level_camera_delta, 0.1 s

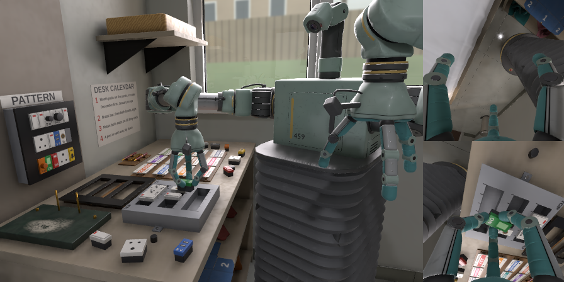R -71 292 715, 0 100 0, -90 -1 43, 22, tips 0 -18 146, 17 10 147, -17 9 147. L 269 170 438, 0 100 0, -71 0 70, 142, tips 0 82 147, 71 -41 147, -71 -41 147. Base. Camera 398, -1 24 97, 100 3 0

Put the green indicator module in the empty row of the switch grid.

R519523482500481499486t500508497i487495494m514495494 L500500500 B500500500
